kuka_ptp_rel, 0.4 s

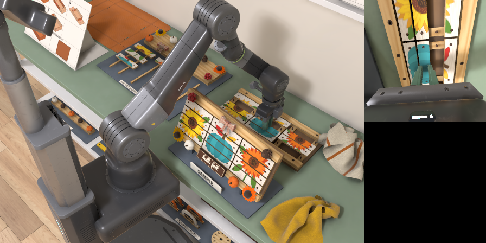R joints 3 56 81 0 43 79, 595 -97 40, 0 0 -100, 99 14 0, 14. Torso joints 495. Base. Camera -300 -776 1229, 41 55 -73, 79 -61 -2

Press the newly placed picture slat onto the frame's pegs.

PTP_REL {A1 -0.48, A2 -4.06, A3 0.49, A4 -0.42, A5 3.57, A6 0.76}
GRIP(39.9)
